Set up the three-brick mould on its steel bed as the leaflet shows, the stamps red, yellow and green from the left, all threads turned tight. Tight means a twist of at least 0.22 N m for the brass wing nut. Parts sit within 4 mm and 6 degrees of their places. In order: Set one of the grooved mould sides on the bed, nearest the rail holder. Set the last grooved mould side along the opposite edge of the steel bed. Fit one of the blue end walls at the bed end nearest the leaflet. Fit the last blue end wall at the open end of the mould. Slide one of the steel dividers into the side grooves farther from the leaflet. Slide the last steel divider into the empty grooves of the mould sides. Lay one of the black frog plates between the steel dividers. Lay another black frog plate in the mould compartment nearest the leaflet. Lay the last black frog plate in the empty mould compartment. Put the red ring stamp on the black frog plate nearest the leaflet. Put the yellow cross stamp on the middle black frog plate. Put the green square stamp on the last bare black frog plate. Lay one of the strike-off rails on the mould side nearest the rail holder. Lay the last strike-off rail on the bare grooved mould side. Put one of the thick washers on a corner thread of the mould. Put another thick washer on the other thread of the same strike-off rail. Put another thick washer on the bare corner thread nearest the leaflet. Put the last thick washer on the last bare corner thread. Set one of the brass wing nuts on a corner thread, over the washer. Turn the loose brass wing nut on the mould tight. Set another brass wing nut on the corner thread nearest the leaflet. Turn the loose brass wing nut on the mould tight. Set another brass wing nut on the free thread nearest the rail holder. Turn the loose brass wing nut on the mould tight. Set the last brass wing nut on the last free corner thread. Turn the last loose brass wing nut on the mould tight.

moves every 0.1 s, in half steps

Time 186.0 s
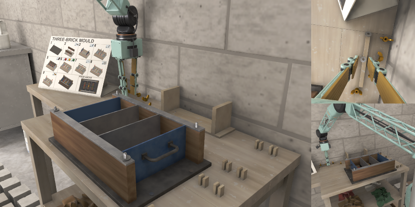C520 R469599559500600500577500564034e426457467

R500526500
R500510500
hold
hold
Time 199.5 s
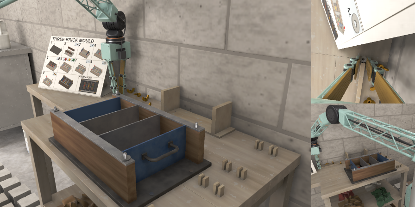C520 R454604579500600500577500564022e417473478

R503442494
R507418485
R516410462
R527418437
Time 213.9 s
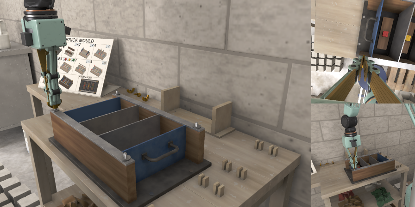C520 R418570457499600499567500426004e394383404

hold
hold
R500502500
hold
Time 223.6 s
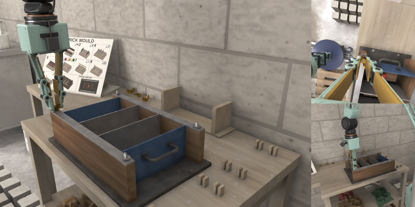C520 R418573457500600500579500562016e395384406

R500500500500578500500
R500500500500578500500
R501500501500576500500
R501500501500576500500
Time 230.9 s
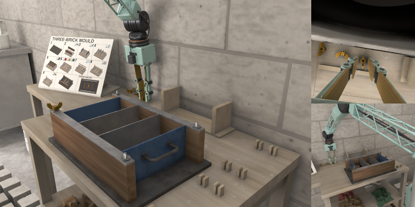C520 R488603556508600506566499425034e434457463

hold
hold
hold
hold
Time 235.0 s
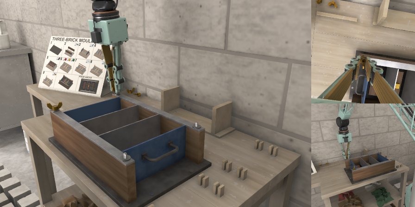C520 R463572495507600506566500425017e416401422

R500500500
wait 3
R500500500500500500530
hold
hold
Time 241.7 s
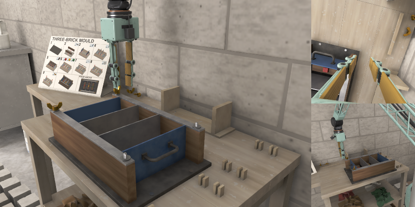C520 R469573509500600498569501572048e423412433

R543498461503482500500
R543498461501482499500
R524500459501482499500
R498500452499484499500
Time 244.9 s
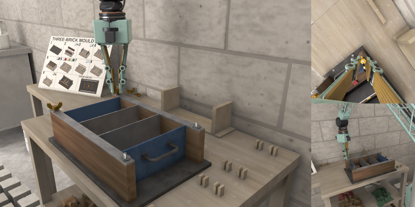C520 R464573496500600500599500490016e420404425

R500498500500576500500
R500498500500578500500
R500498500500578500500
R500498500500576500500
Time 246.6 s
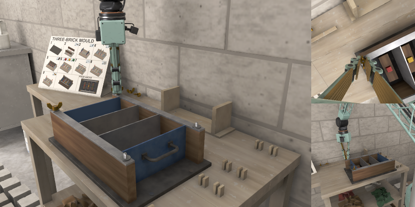C520 R464573496500600500507500400017e420405425

R500500500500522500500
hold
hold
R500500500500504500517
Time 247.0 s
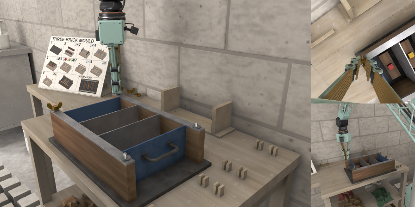C520 R464573496500600500499500400017e420405425

hold
hold
hold
hold
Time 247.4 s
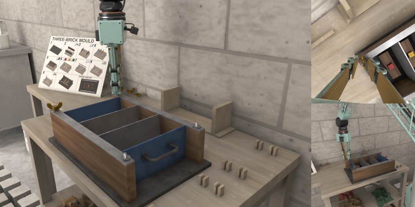C520 R464573496500600500498500400034e420405425

hold
R500488500
R500472503
R501452516501492499500
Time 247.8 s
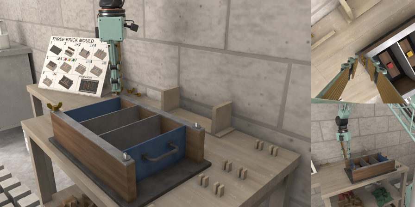C520 R464569496500600500498500400034e419403424

R501444535503484497500
R502460568503476494500
R505484596504472493500
R506514612504474493500
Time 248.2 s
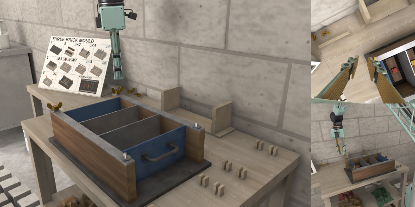C520 R464563511503600503515502401034e416404426

R506528612503478494500
R506536612504478493500
R506540612507478493500
R506540609507476493500
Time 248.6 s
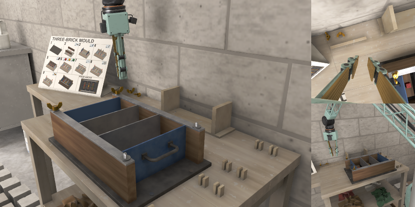C520 R465569533506600504530502405034e417417441

R506540609507476493500
R506544609507476490500
R506542609507478490500
R505542610507480493500
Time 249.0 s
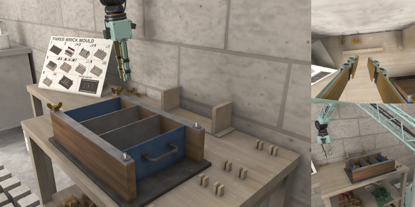C520 R466577555510599506545501411034e417432455

R506542609507484493500
R506544603507484493500
R503542598507484493500
R506540586506482492500
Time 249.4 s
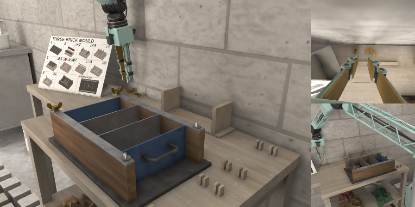C520 R467584573511599508554501416034e417451467

R506538575506482492500
R504532552507484493500
R503526531506488494500
R501514513
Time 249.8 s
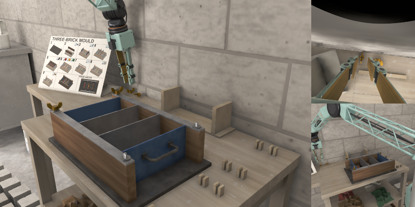C520 R468591585514598511563499422034e417463473

R500506506
hold
hold
R501510501503502500500
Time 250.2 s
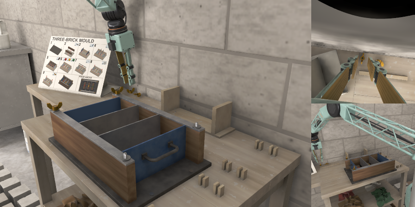C520 R468591585515598512563500423034e416463473

R501518504504506499500
R503530506504510499500
R503534506503510500500
R503536503
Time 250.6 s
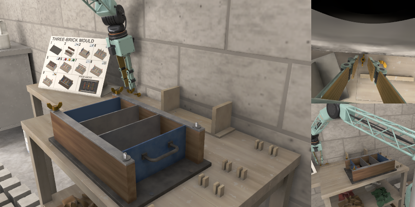C520 R468597586516598513558502419034e416465474

R501534501
R500526500501500499500
R500520500
R500512500
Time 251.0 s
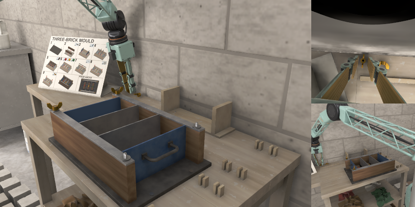C520 R468602586516598514558502419034e417468475

hold
hold
R500498500500500500476
R500500500
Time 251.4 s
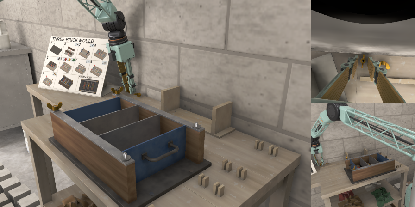C520 R468603587516598514558502419034e417468476

hold
hold
hold
hold
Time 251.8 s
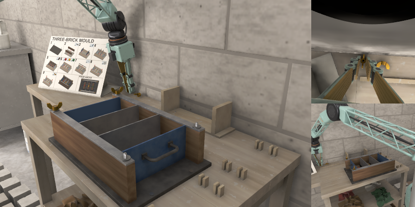C520 R468603587516598514558502419018e417468476

R500498500
R500488500
R500472497
R502446487
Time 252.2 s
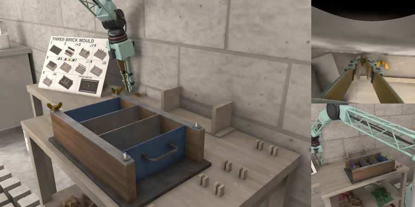C520 R468599586516598514558502419018e417467475

R503424472
R510418448
R520428424
R529448407
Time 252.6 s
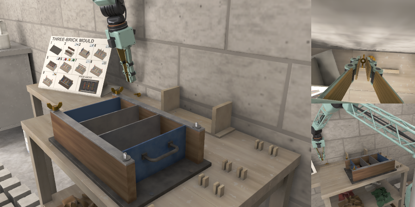C520 R470586577517597515558502419018e417449466

R532462398
R535476393
R536484391
R538488390
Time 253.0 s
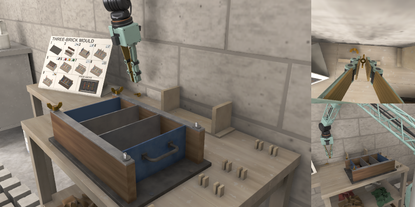C520 R478579553517597516559503419018e421432453

R536488391
R536488394
R538488393
R538490393
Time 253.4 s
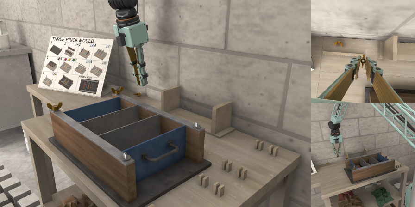C520 R486577531517597515559503419018e425421441

R536490391
R536488391
R538488393
R538488393
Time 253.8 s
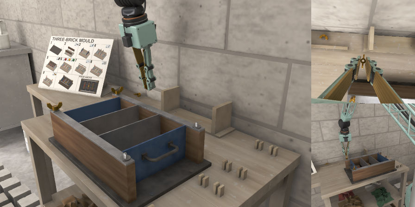C520 R494575508517597515559503419018e430411428

R538490393
R538488393494502500500
R538488393
R538488393
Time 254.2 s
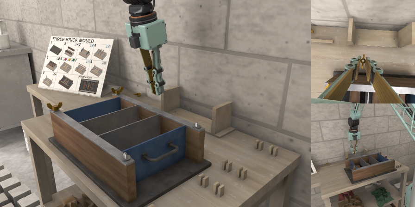C520 R502572486517598514558502419018e434404415

R538488393
R536488391
R538490393
R536490394
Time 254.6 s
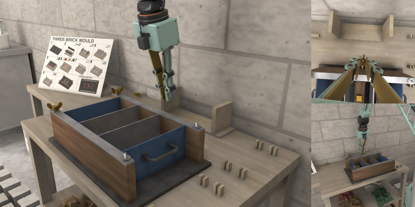C520 R509570464517598514558502419018e437399402

R538490393
R538488393
R538488393
R538490393
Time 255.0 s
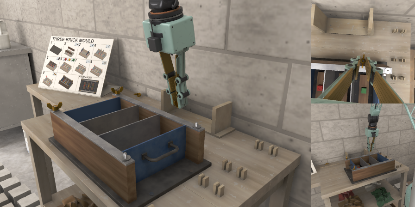C520 R517568442516598514558502419018e441395389

R536492394
R533496400
R529500413
R520506438
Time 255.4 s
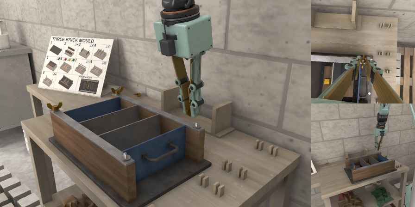C520 R524567423516598514558502419018e444392377

R513510465
R507508487
R503502497
hold
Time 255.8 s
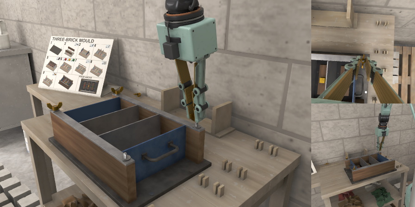C520 R525568420516598513558501418018e446393376

hold
hold
R501504501
R503506503501498501500
R503508503
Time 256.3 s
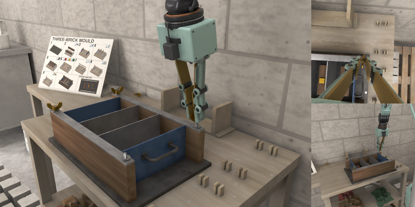C520 R525569420516598513558501419018e447393376

R501508499
R499510499
R500510500
R500508500
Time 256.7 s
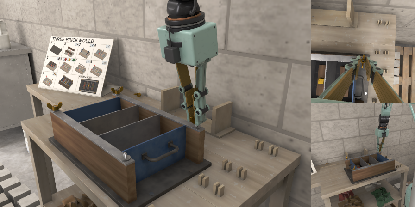C520 R525571420516598514559502419018e448394376

R500508500
hold
hold
R500500500
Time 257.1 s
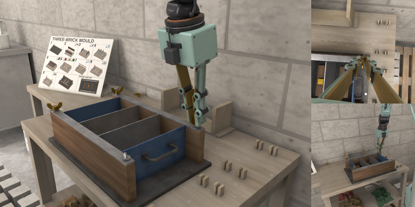C520 R525571420516598514559502419018e448394376

hold
hold
hold
R500500500500500500530
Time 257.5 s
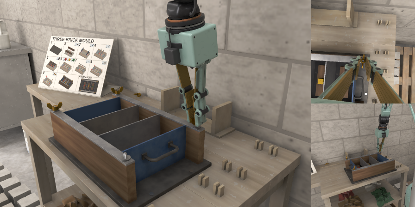C520 R525571420516598514559502419018e448394376

hold
hold
hold
hold
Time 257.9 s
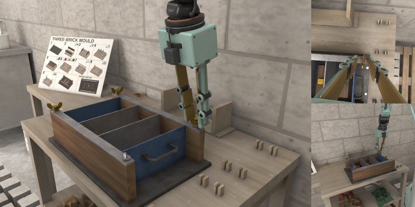C520 R525571420516598513559502419041e448394376

hold
R510502504497498503500
R534502514493492507500
R555504519487488513500
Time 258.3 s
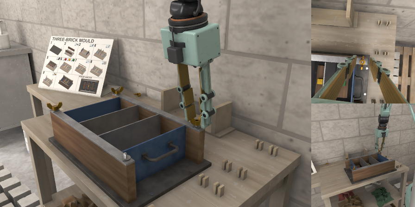C520 R528571421514598512560501420048e450396378

R561504502486484514500
R554502481486484514500
R543500461487484513500
R523500455490484510500
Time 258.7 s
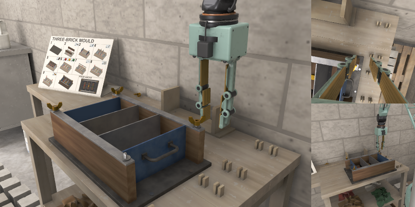C520 R539572419502600502569500428048e461405380

R490502456494484503500
R466500457497484500500
R458500457499484499500
R462500464500484500500
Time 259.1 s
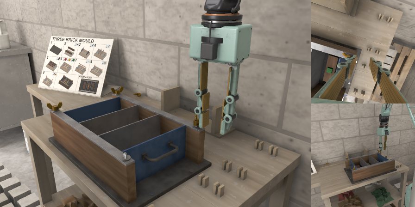C520 R535572410500600500577500436048e460402376

R455500488500484500500
R453500518499484501500
R457500539497484500500
R476502549499484501500
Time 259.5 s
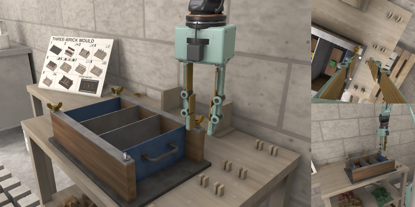C520 R526572411501600500584500445047e455399377

R502500554499484501500
R526500555500484503500
R532500558501484501500
R535500553501484501500
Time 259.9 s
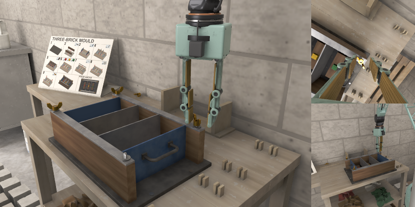C520 R529572422500600499590500455048e456403384

R544502530501484499500
R554502503501484499500
R553500479503484500500
R541500465503484500500
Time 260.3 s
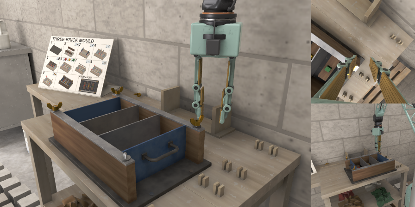C520 R537572426499600499594500465048e462408385

R513502453503484497500
R489498449501484496500
R482498445500484497500
R479500450499484499500
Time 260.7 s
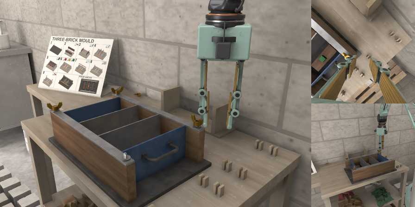C520 R539572415500600501597500477048e462405379

R465502470499484501500
R449498494499484501500
R446500517497484500500
R454500531497484500500
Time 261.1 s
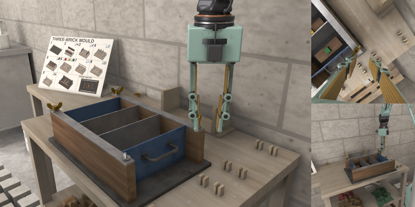C520 R531572412501600501599499489047e457401378

R478500549499484501500
R499500559500484503500
R505500568500484503500
R508500562501484501500
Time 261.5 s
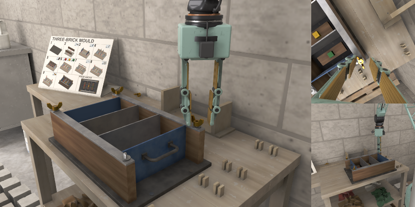C520 R528572423500600500600500500048e456403384

R526500547500484500500
R545502526501484501500
R557502506503484500500
R551502486504484499500
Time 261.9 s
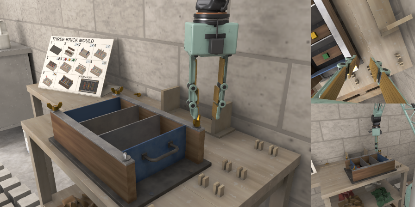C520 R534572430499600499599501511048e460408388

R530502465503484497500
R512498449501484499500
R509498441500484497500
R506500446500484497500
